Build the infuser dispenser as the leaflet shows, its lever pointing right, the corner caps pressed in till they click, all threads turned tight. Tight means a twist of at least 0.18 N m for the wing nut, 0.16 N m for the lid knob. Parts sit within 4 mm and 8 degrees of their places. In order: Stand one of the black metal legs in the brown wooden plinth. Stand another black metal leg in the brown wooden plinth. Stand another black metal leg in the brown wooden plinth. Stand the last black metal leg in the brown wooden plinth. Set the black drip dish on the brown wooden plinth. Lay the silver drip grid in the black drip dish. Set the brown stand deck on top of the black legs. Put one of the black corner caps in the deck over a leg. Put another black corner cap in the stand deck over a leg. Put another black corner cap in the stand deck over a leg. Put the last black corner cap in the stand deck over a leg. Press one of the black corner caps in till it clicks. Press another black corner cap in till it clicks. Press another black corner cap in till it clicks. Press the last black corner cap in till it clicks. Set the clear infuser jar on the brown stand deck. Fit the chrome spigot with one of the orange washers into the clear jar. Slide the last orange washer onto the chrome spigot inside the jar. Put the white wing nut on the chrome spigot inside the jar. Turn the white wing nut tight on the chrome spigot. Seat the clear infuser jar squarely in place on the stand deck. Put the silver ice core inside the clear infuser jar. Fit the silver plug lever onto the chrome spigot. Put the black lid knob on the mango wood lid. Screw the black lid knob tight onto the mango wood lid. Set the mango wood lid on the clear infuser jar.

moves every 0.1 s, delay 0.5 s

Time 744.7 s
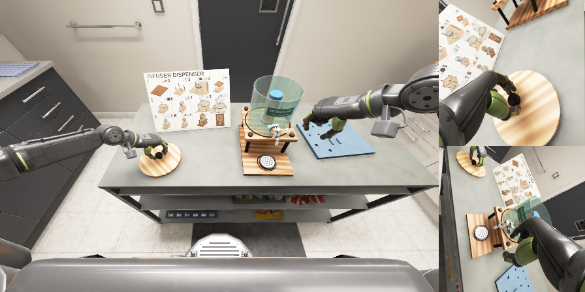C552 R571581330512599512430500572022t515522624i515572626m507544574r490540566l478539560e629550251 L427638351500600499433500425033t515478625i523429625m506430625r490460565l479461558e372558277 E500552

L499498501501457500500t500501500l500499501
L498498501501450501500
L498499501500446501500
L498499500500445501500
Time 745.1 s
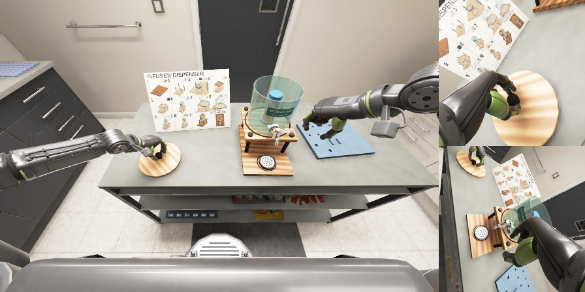C552 R571581330512599512430500572022t515522624i515572626m507544574r490540566l478539560e629550251 L427638351500600499470499404032t515476625i523429625m506430625r490460565l479461558e371563274 E500552

L499499499500450501500
L499499498500461501500e524511524
L499500498499475501500
hold
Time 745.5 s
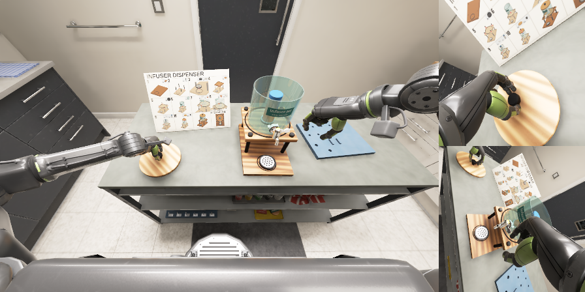C552 R571581330512599512430500572022t515522624i515572626m507544574r490540566l478539560e629550251 L426638352501600500539499408033t515477625i523429625m506430625r490460565l478461559e377570281 E500552

hold
L499499499500500500500
hold
hold
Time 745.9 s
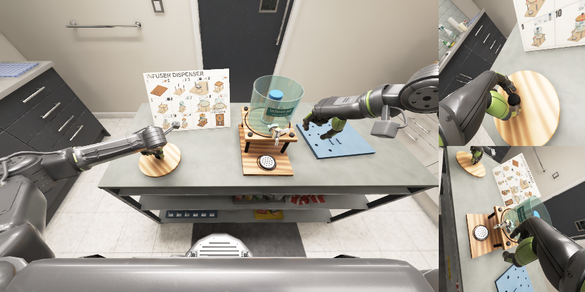C552 R570581330512599512430500572022t515522624i515572626m507544574r490540566l478539560e628550251 L426638351501600500583500445033t515478625i523429625m506430625r490460565l478460559e386575290 E500552

Lt500497500i500504500m500505500r500500501
Lt500498500
Li500504500m500505500
Li500504500m500505500
Li500504500m500500499
Li500504500m500500499
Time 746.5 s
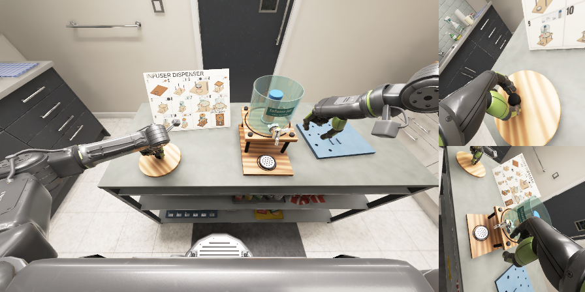C552 R570581330512599512430500572022t515522624i515572626m507544574r490540566l478539560e628550251 L426638351500600500584500447032t515477625i523429625m506430625r490460565l478460559e387576291 E500552

Li500505500
Lt500493498i500501499m500503499
Lt501485496i499504498m500507498r500500498l501500498
Lt501482496i499506498m500508498r500500497
L500499499500512500500i499507498l501500497
L500499499500534499500r500500497
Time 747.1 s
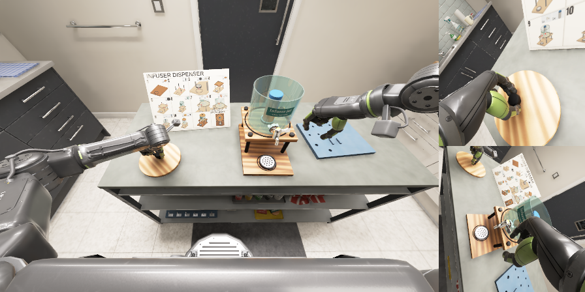C552 R570581330512599512430500572022t515522624i515572626m507544574r490540566l478539560e629550251 L426638351500600500584500446027t515477625i524436626m506434625r490460566l478460559e387576291 E500552

L500500499500550499500t501485496m499508497r500500497l501500498
L501500499500555499500t501484496i499508498m499509497l500500498e471481469
L501500499500554499500t501481495r500500497l500500498
L501500499500550499500t500479494i499510497m500510496l500500498
L501500498500545499500r500499497l500499498e488482486
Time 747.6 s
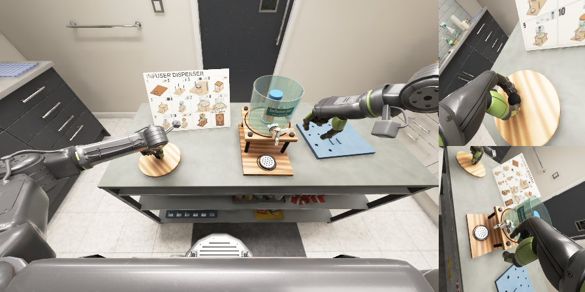C552 R570581330512599512430500572022t515522624i515572626m507544574r490540566l478539560e628550251 L426638351500600499570499429024t515475624i524436625m506435625r490460563l479460557e383574287 E500552

L501500498500539499500l500499498
L501500499501532499500i498509497r500499498l500499498
L501500499501529499500
L501500499500529499500
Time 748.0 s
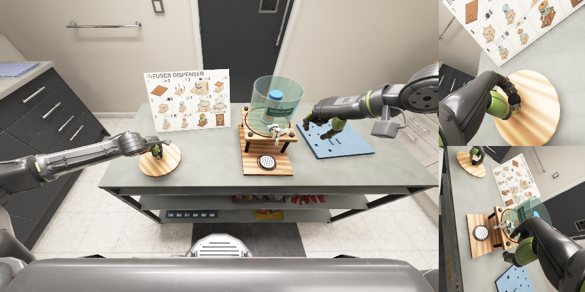C552 R571581330512599512430500572022t515522624i515572626m507544574r490540566l478539560e629550251 L427638352500600499500499400024t516475624i524437625m505435625r490460560l479460554e373567276 E500552

L501500499500528500500r499499499l500499499
L501500499500528500500e504501507
L501500499500528500500
L501500499500531500500t500478493r500498499e508506512
